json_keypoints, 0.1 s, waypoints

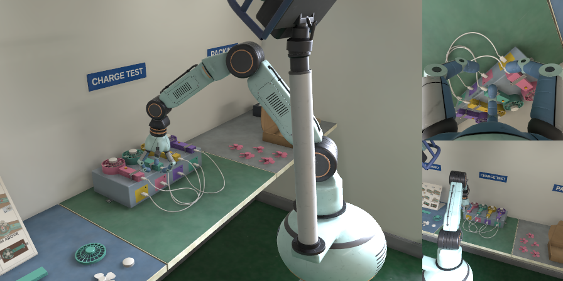R 523 160 175, 13 2 -99, 96 24 13, 50, tips 0 -33 134, 29 16 133, -29 16 134. Base. Camera -369 1011 796, 55 -74 -38, -80 -59 -1
{"arm": {"points": [506.9, 157.4, 294.1, 488.8, 151.6, 170.5, 556.4, 168.6, 179.8], "thumb": [0.0, -33.3, 133.8], "index": [28.9, 16.3, 133.4], "middle": [-28.6, 16.3, 133.6]}, "base": [0.0, 0.0, 0.000]}

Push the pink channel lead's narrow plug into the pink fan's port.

{"arm": {"points": [446.7, 144.1, 335.7, 427.3, 138.2, 212.2, 495.3, 155.2, 220.9], "thumb": [0.0, -33.4, 133.8], "index": [28.8, 16.1, 133.4], "middle": [-28.4, 16.1, 133.5]}, "base": [-0.7, -0.1, 0.000]}
